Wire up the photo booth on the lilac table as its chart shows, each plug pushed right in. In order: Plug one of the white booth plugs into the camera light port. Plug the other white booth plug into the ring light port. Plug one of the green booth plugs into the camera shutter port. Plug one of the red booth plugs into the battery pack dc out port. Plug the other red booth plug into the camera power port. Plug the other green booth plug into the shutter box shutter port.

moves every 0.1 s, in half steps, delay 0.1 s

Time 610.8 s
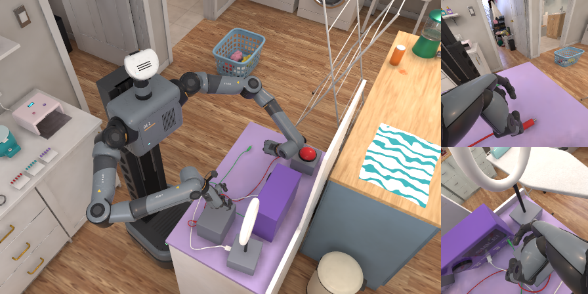C551 R515838455558557558521558421016t517525608i526569609m506544575r487541567e400805415 L577884552525591534584497446014t517475607i526433608m506456575r487460567e542800580

L502492484492488491500
L502490484492488491500
L500490483492488491500
L500492486493488493500
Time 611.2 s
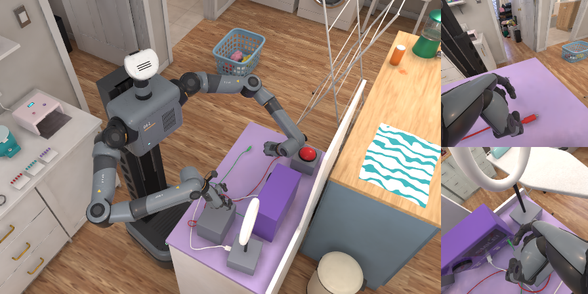C551 R515838455558557558521558421016t517525608i526569609m506544575r487541567e400805415 L577882548528591531589488455015t517475607i526432609m506456575r487460567e542799581

L500496492496492496500
hold
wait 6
L501500501
hold
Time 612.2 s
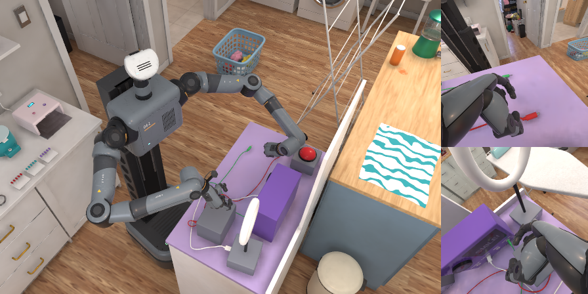C551 R515838455558557558521558421016t517525608i526569609m506544575r487541567e400805415 L577881546529591530590485460015t517475607i526432609m506456575r487460567e542798582

L500500500
hold
L500502500
L510510505503496500500
L518520510504490502500
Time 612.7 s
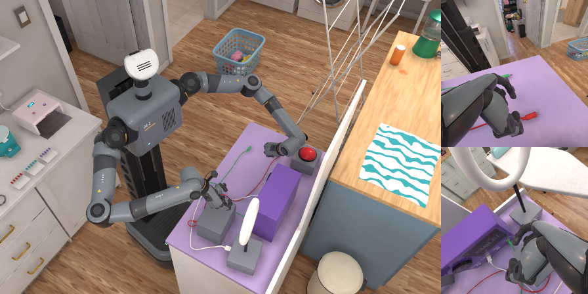C551 R515838455558557558521558421016t517525608i526569609m506544575r487541567e400805415 L578881546529591530590485460015t517475607i526432609m506456575r487460567e542798581

L522526512504488502500
L521526513504490499500
L517526512501494499500
L511526509
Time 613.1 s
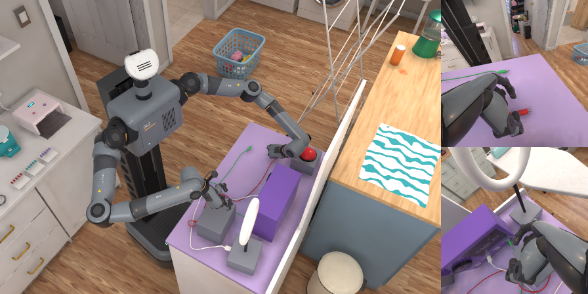C551 R515838455558557558521558421016t517525608i526569609m506544575r487541567e400805415 L582887549526590535593486467015t517475607i526432609m506456575r487460567e542802577

L506516503500500500500
hold
hold
hold
L500500500
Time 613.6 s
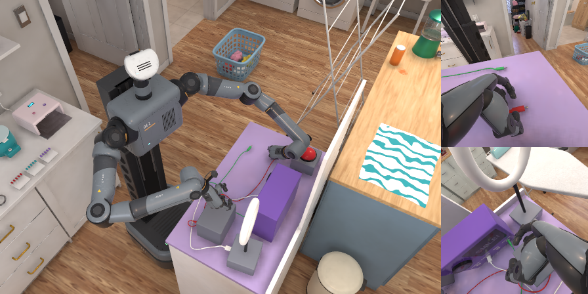C551 R515838455558557558521558421016t517525608i526569609m506544575r487541567e400805415 L584890550525590536594487467015t517475607i526432609m506456575r487460567e541805575

L500504503
L500508503501500499500
L500510503
L500510500
L500510500
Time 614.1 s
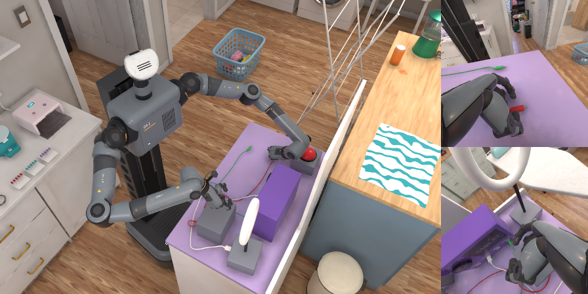C551 R515838455558557558521558421016t517525608i526569609m506544575r487541567e400805415 L584891550526590536593486467015t517475607i526432609m506456575r487460567e541805574

L499510501
L499510501
L500510500
L500510500
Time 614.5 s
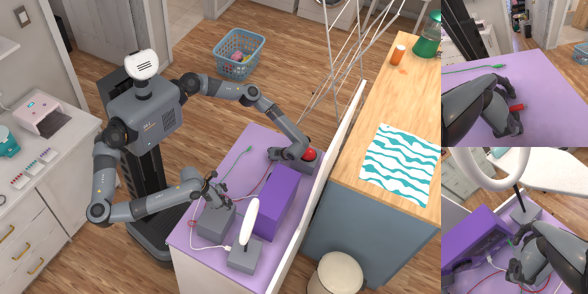C551 R515838455558557558521558421016t517525608i526569609m506544575r487541567e400805415 L584894551526590536593486467015t517475607i526432609m506456575r487460567e541807573

L500500500
Li500499501
Li500499501
hold
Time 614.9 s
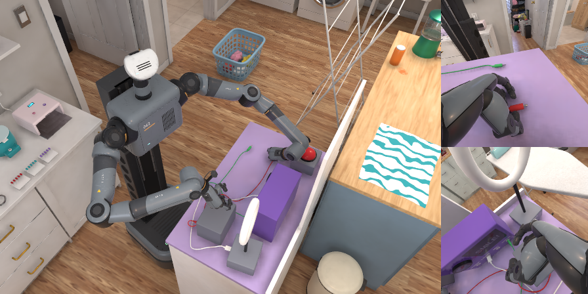C551 R515838455558557558521558421016t517525608i526569609m506544575r487541567e400805415 L583894551526590536593486467015t517475607i526432608m506456575r487460567e541807573

L500500500
hold
hold
Lt500498500i500502500
Lt500495500i499505500
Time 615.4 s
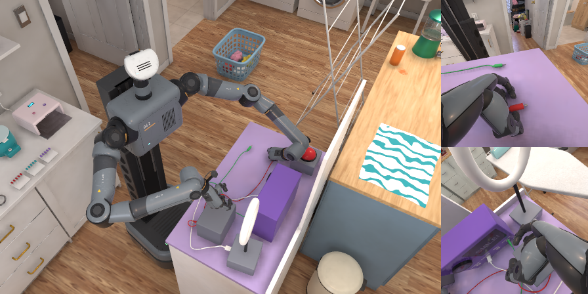C551 R515838455558557558521558421016t517525608i526569609m506544575r487541567e400805415 L584894551526590536593486467015t517475607i526432609m506456575r487460567e541807573

hold
Li499505500
Li499505500
Lt500499500i499505500
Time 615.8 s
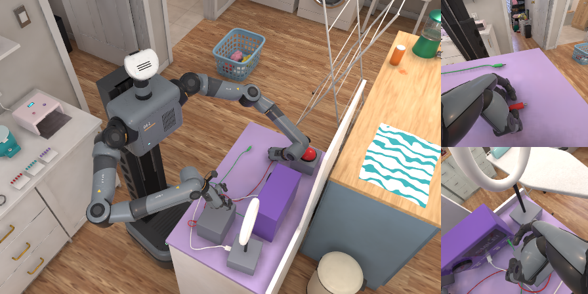C551 R515838455558557558521558421016t517525608i526569609m506544575r487541567e400805415 L584894551526590536593486467007t517471607i525437609m506456575r487460567e541807573

Lt500498500i499505500
Lt500497500i499505500
Lt500502500i500505500
Li499505500
